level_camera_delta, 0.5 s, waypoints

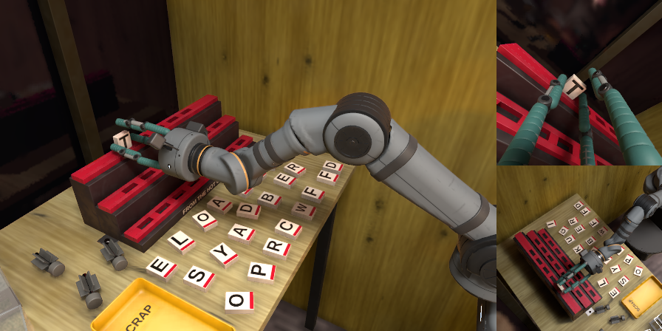R -274 394 708, -87 2 49, -1 -100 2, 50. Base. Camera 571, 0 55 83, 100 0 0

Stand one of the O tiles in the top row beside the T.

R553493472486485470500 B500500500
